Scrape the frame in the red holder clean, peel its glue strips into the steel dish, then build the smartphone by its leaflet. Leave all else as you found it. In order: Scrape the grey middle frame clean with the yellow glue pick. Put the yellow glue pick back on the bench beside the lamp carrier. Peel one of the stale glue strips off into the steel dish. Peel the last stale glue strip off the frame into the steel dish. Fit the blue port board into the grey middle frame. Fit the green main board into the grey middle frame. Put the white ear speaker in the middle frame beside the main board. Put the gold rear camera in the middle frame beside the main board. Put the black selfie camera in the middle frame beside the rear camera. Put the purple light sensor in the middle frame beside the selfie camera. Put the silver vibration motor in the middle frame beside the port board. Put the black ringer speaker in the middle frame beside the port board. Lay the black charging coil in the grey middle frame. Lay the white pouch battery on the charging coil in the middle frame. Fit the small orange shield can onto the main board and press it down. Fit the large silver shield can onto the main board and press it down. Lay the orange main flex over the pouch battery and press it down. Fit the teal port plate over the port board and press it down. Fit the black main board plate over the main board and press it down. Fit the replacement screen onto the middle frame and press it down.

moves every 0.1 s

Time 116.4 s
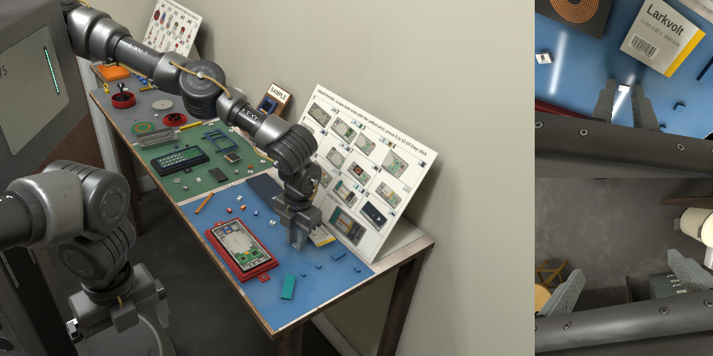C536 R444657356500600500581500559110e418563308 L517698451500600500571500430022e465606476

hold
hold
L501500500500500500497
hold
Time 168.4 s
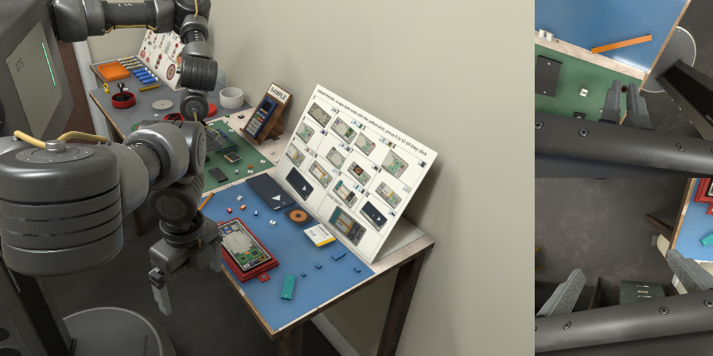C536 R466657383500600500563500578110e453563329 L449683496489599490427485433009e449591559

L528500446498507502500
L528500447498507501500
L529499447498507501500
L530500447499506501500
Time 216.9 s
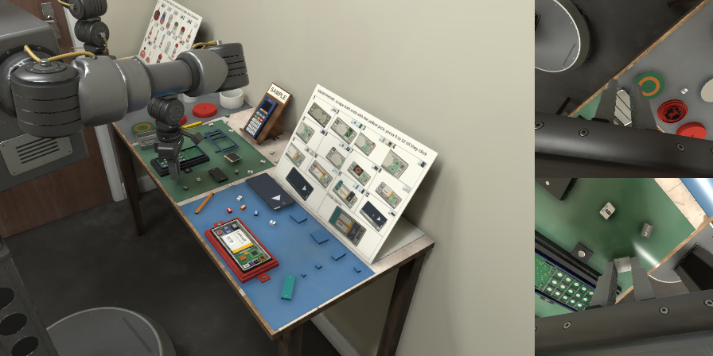C536 R433692518500600500495500400020e475597485 L372664580501600500537500593018e322572605

R515469480500495500500e521473485
R525479467500492500500e529479474
R532491458500490500500e534489464
R536499454499489501500e535493458
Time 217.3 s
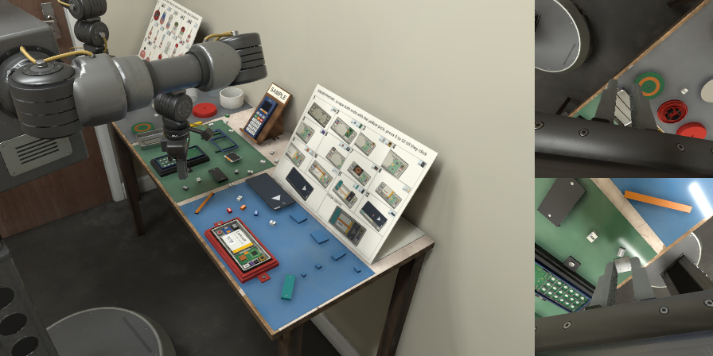C536 R441685507500600501504501400020e485589476 L372664580501600500537500593018e322572605

R538500454499489501500
R540500456500489500500
R541500458500489500500
R543500460500489500500
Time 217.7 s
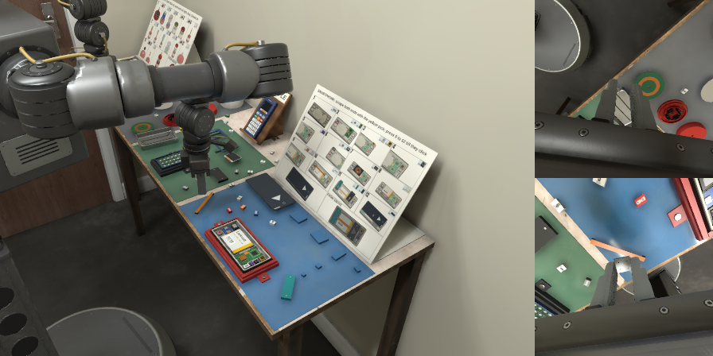C536 R458685488500600500520501402020e498587457 L372664580501600500537500593018e322572605

R545500461499489500500
R545500461500489500500e518491443
R543500460500490500500
R540500457500490500500
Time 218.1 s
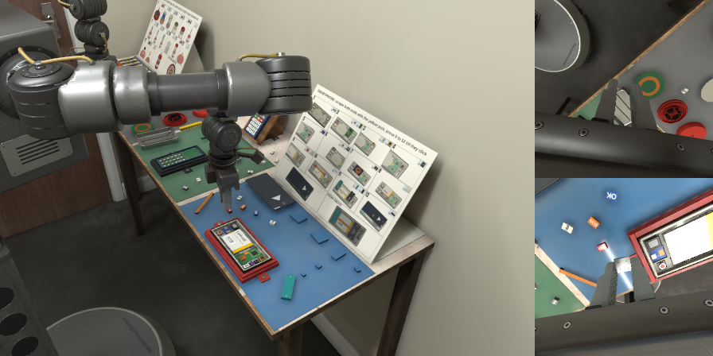C536 R473685475500600500532500405020e506584434 L372664580501600500537500593018e322572605

R537500454500490499500
R533500451500489499500
R529500449500489500500
R524500448500490500500e494503434
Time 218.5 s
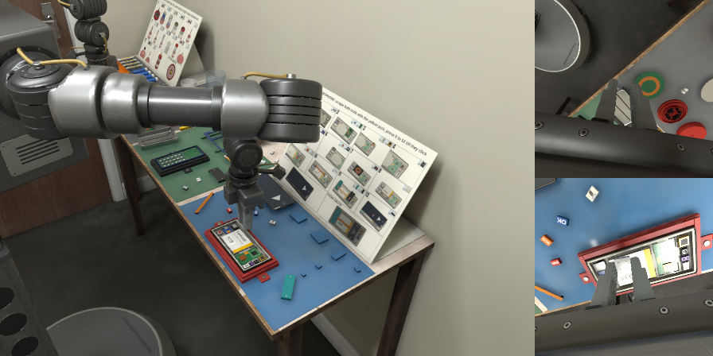C536 R487685454500600500547500412020e507583409 L372664580501600500537500593018e322572605

R519502450500491500500e491505438
R511509464499493500500
R506516480499496500500
R502513494
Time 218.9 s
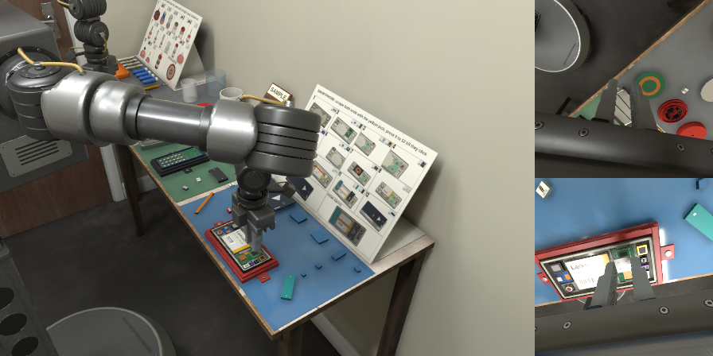C536 R491688441500600500554500416020e505585392 L372664579501600500537500593018e322572605

L500501501
hold
hold
hold
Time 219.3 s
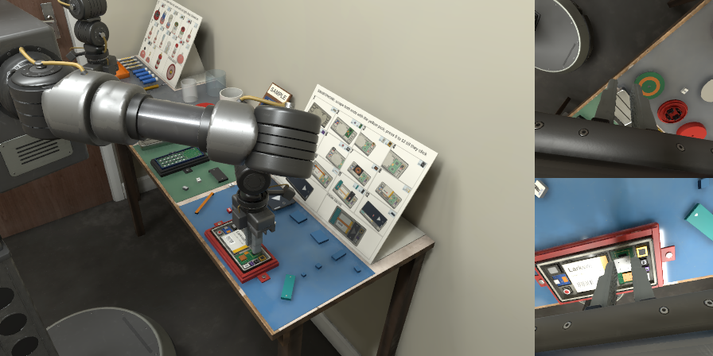C536 R491690441500600500554500416020e505586392 L372664579501600500537500593018e322572605

R500505500
R500509500
R500511500
R500509500
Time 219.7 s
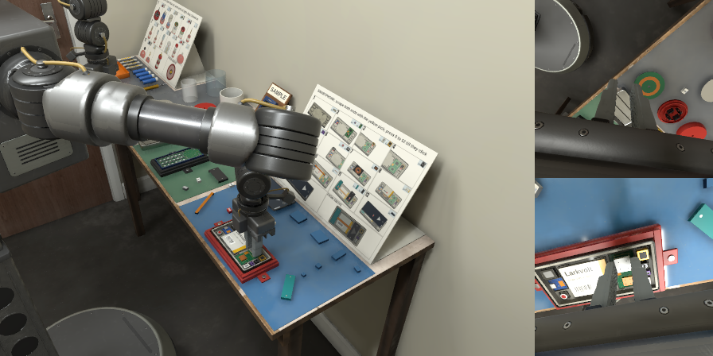C536 R491693441500600499554500416020e505588393 L372664580500600500537500593018e322572605

R500505500
hold
hold
R500500500501500500503
hold
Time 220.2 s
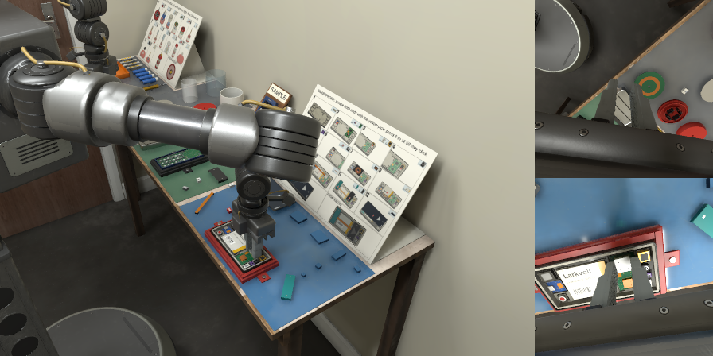C536 R491694441500600500554500416020e505589393 L372664579501600500537500593018e322572605

hold
R500498500
R500495500500500500478
hold
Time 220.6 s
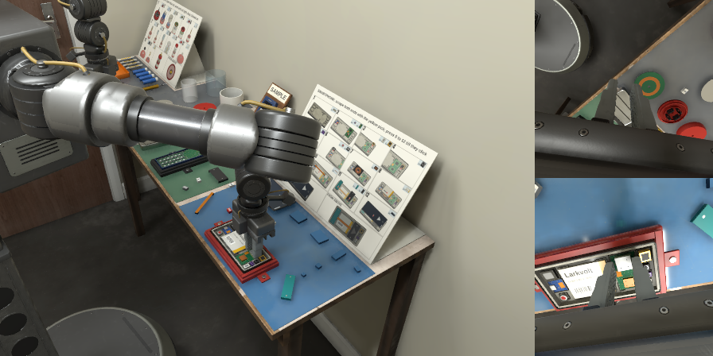C536 R491693441500600500554500416020e504588392 L372664579501600500537500593018e322572605

hold
hold
hold
R501503500
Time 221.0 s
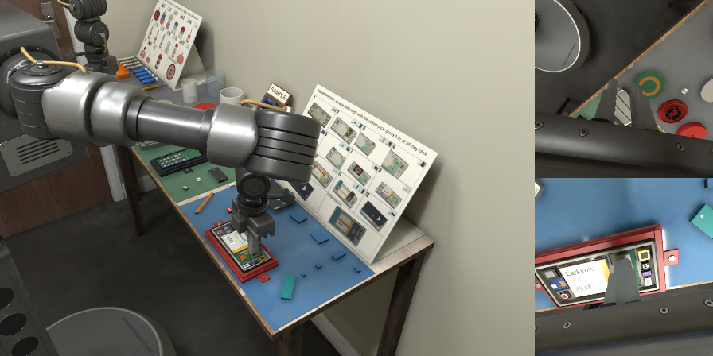C536 R491693441500600500554501416000e504588392 L372664579501600500537500593018e322572605

R502506501
R501508501
R500508500
hold
